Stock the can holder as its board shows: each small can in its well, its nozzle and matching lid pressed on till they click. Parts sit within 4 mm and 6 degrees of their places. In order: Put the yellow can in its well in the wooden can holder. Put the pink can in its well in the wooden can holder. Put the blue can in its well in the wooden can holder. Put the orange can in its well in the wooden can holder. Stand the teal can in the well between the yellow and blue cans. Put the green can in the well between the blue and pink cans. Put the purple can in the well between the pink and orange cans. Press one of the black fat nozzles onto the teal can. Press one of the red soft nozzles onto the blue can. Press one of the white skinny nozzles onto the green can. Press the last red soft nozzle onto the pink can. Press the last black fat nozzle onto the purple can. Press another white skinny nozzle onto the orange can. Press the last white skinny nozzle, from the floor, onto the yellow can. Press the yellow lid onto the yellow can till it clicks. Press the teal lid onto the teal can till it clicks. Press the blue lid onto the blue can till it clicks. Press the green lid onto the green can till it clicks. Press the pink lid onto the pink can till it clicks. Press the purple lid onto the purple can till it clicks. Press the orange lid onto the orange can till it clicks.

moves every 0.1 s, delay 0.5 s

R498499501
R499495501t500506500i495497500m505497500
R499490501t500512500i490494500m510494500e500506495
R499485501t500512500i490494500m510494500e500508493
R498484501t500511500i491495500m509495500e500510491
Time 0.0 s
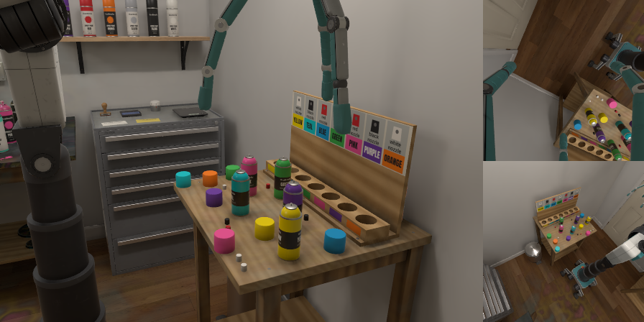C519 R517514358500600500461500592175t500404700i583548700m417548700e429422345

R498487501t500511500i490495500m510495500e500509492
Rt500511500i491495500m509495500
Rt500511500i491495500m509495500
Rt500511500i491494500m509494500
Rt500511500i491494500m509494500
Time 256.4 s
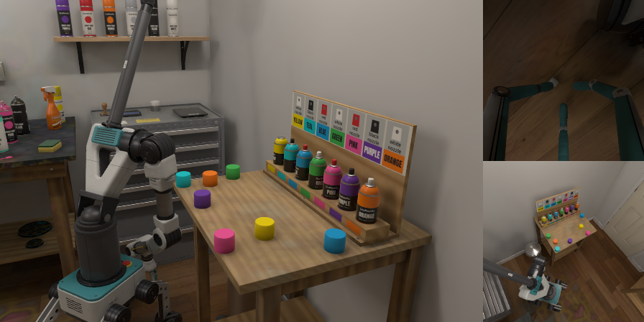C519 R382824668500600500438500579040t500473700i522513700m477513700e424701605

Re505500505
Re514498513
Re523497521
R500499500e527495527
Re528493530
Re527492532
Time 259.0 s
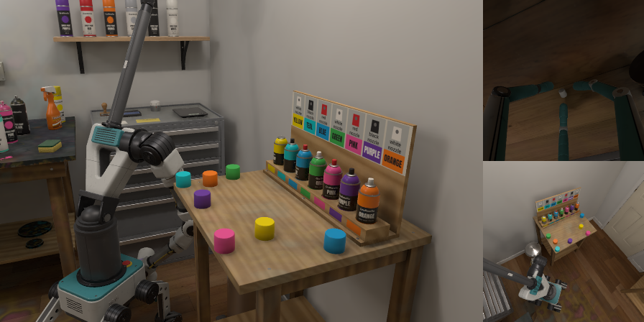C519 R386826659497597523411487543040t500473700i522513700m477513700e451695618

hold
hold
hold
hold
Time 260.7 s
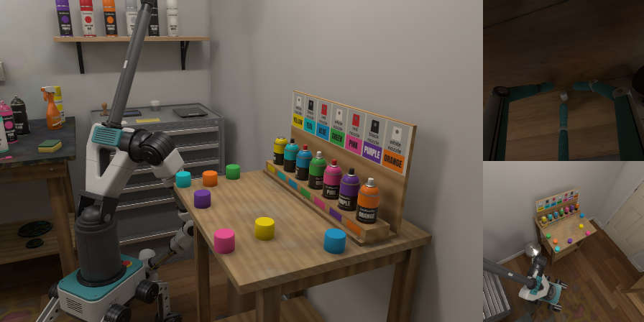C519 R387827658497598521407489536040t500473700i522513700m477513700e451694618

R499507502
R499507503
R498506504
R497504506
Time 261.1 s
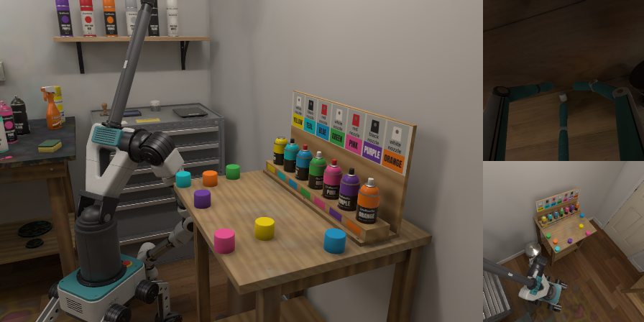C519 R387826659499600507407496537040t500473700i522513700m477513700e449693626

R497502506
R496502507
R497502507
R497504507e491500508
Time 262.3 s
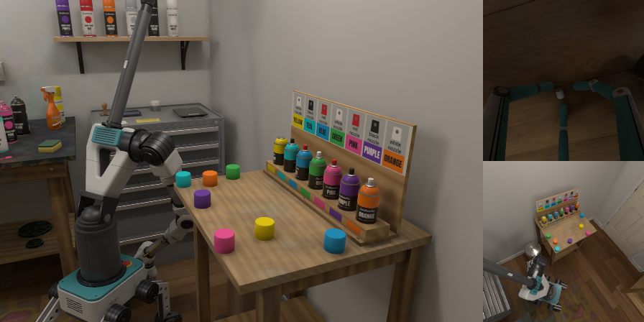C519 R384831663500600500407500537040t500473700i522513700m477513700e441693632

hold
hold
hold
hold
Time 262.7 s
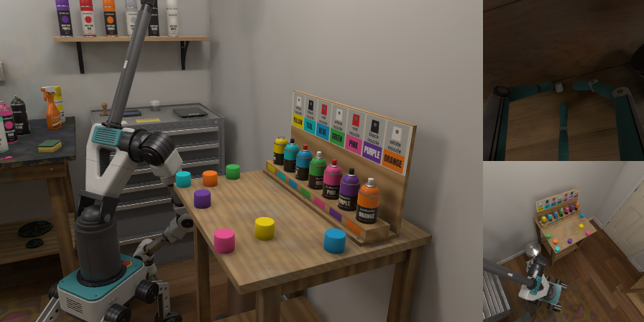C519 R384828666500600501407500537040t500473700i522513700m477513700e442692634

hold
hold
hold
R499499499
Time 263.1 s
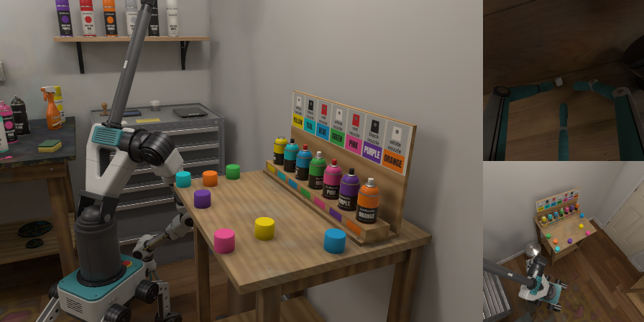C519 R383823666500600501407500537040t500473700i522513700m477513700e446691634

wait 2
R503504492
R506509485
R509513479
R509514479
R506513484
R504511491
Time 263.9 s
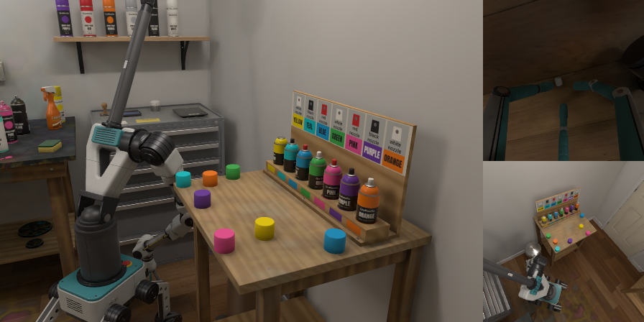C519 R383823666500600500407500537040t500473700i522513700m477513700e446691634

hold
hold
hold
hold
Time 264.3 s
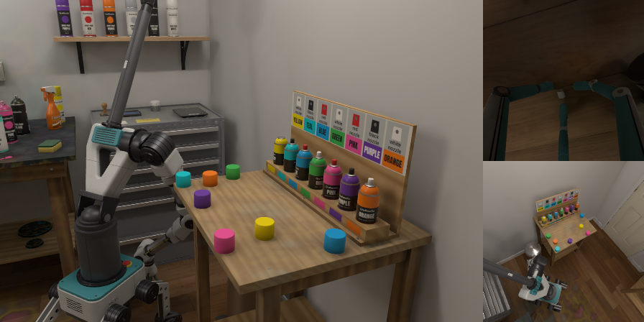C519 R386827660500600500407500537040t500473700i522513700m477513700e446692631

hold
hold
R500500500
hold
hold
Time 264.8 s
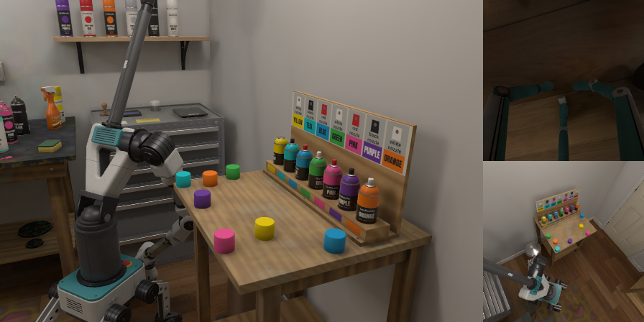C519 R386829659500600501407500537040t500473700i522513700m477513699e445693629

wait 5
Rm499501501
hold
hold
hold
R500500501
R499500503m498501501
R498500504m498501501
R498500505m498501501
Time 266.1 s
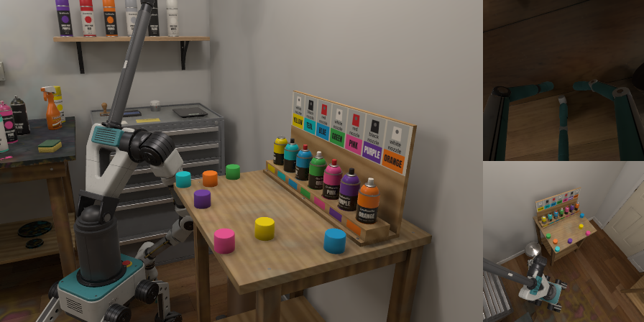C519 R386829659500600501407500537040t500473700i522513700m478513699e445693629

R498501504m499500500
R498501505
R498501505
R498501505m501499500
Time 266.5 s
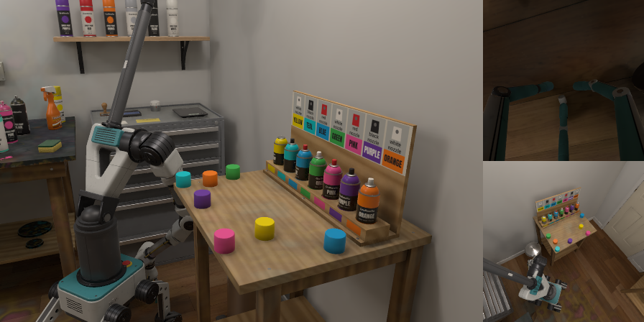C519 R386829659500600501407500537040t500473700i522513700m477513700e445693629

R498501504
R498501504
R498502503
R498502503
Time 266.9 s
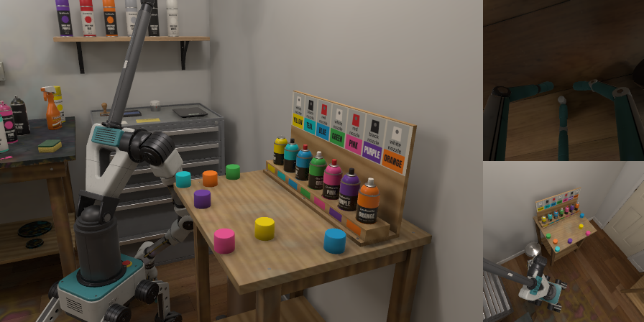C519 R386830661500600500407500537041t500473700i522513700m476514700e444693630

R498503503e494500506
R498502503
R498501504
R499500505
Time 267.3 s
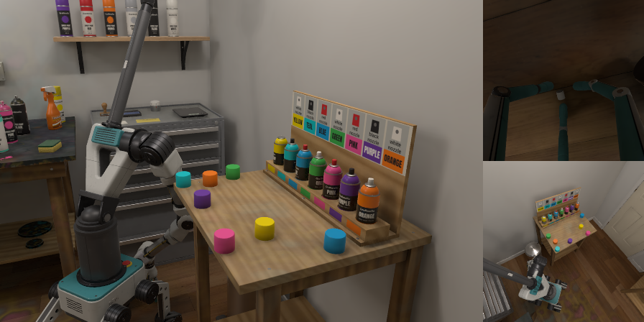C519 R385830662500600500407500537040t500473700i522513700m477513700e442693631

R498499505
R498498505
R497496505
R498493504
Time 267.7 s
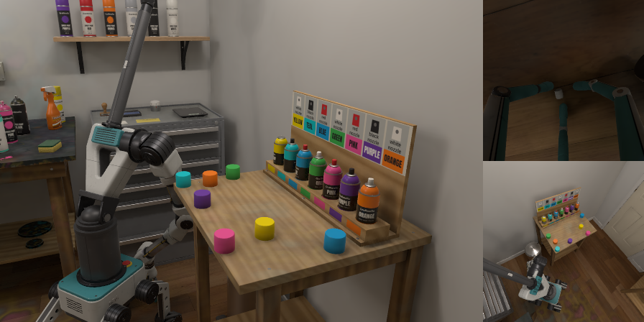C519 R384831663500600500407500537040t500473700i522513700m477513700e441693632

R498489504
R499485502
R500481501
R501480499
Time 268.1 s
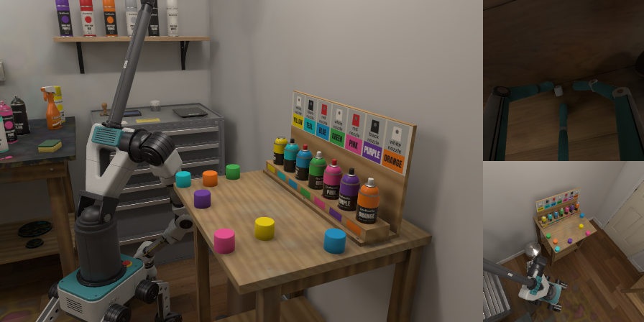C519 R384831665500600500407500537040t500473700i522513700m477513700e440693633

R501485498
hold
hold
hold
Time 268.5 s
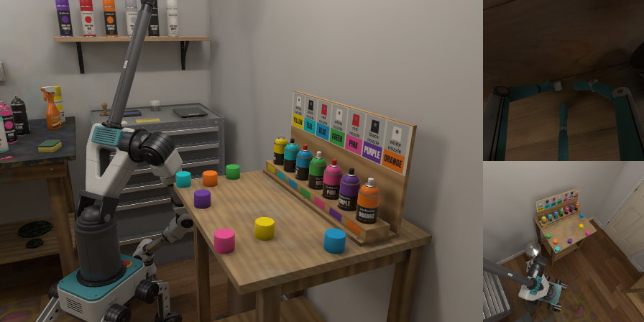C519 R383828666500600501407500537040t500473700i522513700m477513700e441693634

hold
R503503493
R507507486
R509511479
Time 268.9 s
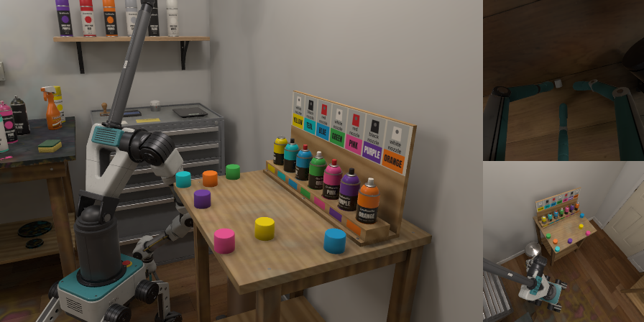C519 R383824665500600500407500537040t500473700i522513700m477513700e445692634

R509513479
R506512484
R504510491
R502506497
R500503499
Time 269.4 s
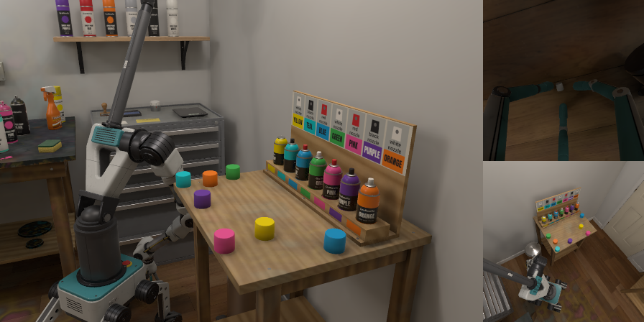C519 R385825663500600500407500537040t500473700i522513700m477513700e446692633

R501501500
R500501501m499500500
R500500502
R499500503
